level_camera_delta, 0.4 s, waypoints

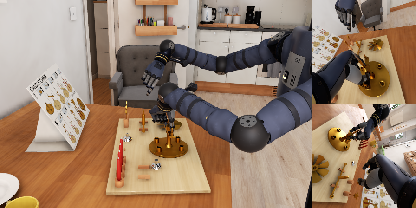R -26 406 1255, -43 90 -3, -10 -8 -99, 19, tips 15 23 124, 16 70 125, 7 43 75, -10 40 66, -21 39 59. L 54 481 1053, 21 96 17, 44 6 -89, 16, tips 15 -25 125, 15 -70 126, 7 -43 70, -10 -40 61, -22 -40 55. Base. Camera 592, 0 35 94, 100 -1 0

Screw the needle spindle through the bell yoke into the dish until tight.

R500501500500500500501t500500500i500500500m500500500r500500500l500500500 L502500501500421500501t499499499i500500500m500500503r500500503l501502504 B500500500
